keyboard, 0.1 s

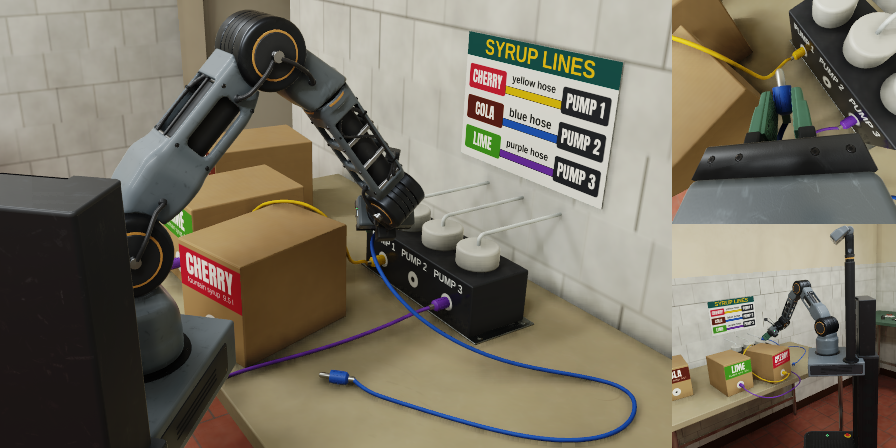R 77 531 1269, -10 56 82, 99 1 11, 20. Base. Camera 751, 0 39 92, 100 0 0

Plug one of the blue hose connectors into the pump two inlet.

> d3 f4 w4 i1 e4 j3 x20
